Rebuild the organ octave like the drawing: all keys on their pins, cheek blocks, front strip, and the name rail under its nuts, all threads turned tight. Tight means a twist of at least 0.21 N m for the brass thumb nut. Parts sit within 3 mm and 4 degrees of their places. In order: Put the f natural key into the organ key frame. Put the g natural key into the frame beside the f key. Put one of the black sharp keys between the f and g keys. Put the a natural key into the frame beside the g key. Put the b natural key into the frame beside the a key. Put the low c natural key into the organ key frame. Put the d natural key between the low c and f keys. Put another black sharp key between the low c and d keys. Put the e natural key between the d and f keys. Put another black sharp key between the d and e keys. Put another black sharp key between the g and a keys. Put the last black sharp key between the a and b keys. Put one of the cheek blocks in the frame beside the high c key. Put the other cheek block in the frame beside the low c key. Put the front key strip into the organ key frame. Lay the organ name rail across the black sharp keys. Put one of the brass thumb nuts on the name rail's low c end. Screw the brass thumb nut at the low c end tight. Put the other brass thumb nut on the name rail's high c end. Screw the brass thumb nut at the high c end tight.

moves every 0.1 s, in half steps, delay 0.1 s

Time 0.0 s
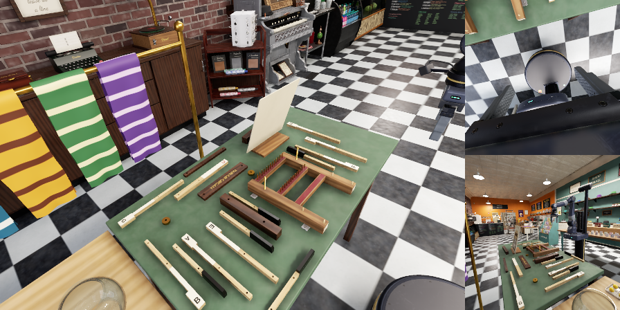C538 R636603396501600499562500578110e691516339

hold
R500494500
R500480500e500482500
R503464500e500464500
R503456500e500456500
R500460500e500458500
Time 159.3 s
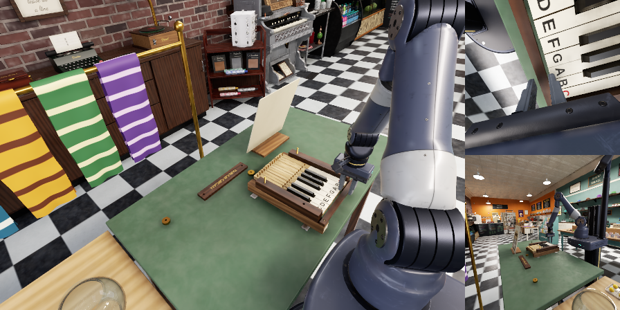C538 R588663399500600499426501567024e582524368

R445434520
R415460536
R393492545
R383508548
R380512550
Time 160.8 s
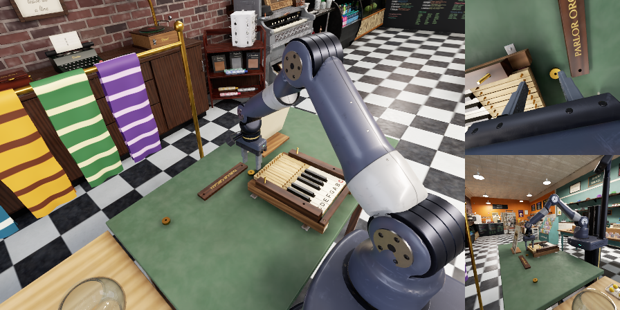C538 R502660435501600499427502569056e533549379

R422538533
R454554521
R479550511
R496534504
R502514500
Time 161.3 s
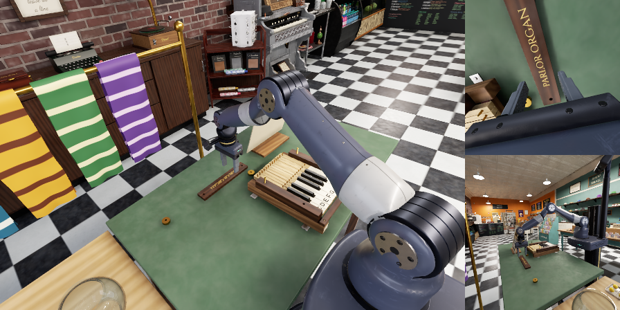C538 R487671441501600499427502569056e525565384

hold
R502500498
hold
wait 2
R502498498
R502496498
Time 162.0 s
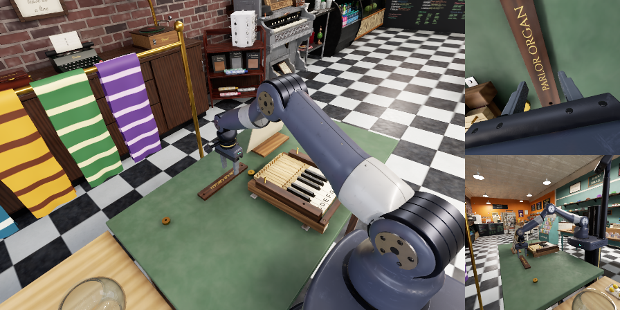C538 R487673441501600499427501569056e525565384

hold
R502498498
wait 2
R502514500
R502530500
R502536500
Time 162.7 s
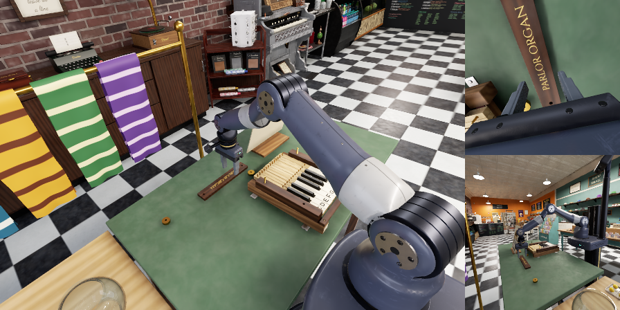C538 R487675441501600499427501569056e525567385

R502528500500500500476
R502516498
hold
hold
R502496498
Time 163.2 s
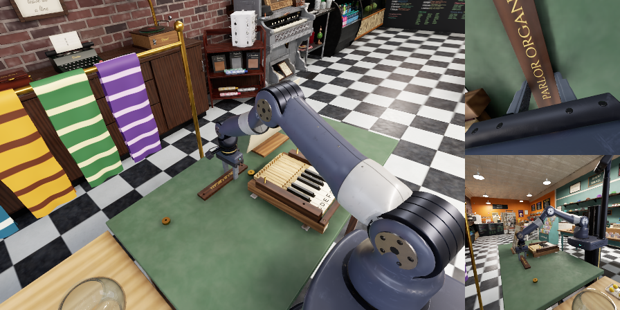C538 R487680441501600499427501569043e524570385

R502482498
R502462498500502502500
R506430494500510502500
R515408485500524500500
R532412466500554500500
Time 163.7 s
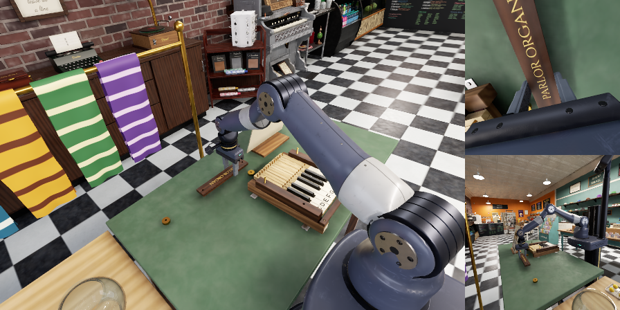C538 R488669441500600499432501573043e527558382

R548432449500580500500
R556442442500594500500
R558448440498598500500
R558448440498600500500
R558450440498598500500
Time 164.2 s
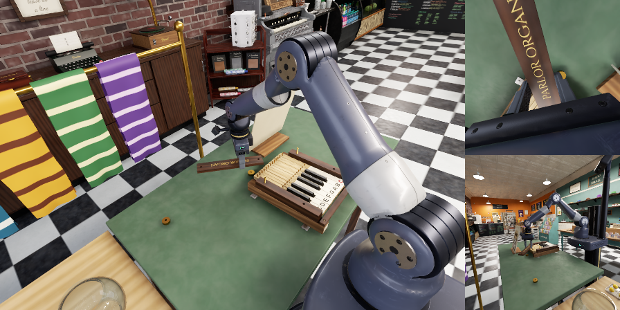C538 R501652427500600500504500600043e537536370

R558454446498600500500
R553462457498598500500
R547474479500596500500
R544486497500598500500
R542494509498598500500
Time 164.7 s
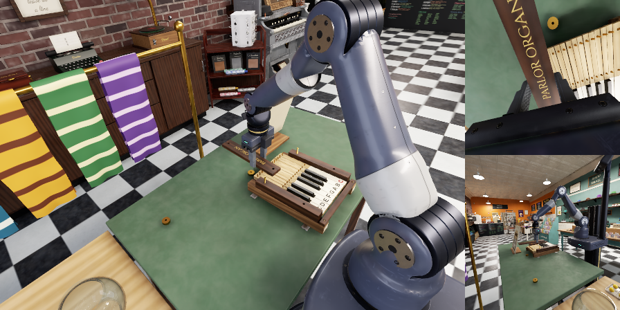C538 R516642416500600499584500555043e546524362

R539496515498598500500
R539498517500598500500
R539500517502598498500
R537504515500590498500
R533512512500580500500
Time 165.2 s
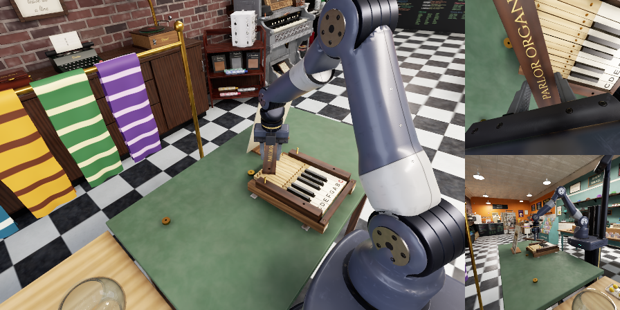C538 R526642420501600499594499465043e551525365

R523532510502556500500
R512550505502534500500
R506546500500516500500
R502530500
R500512498
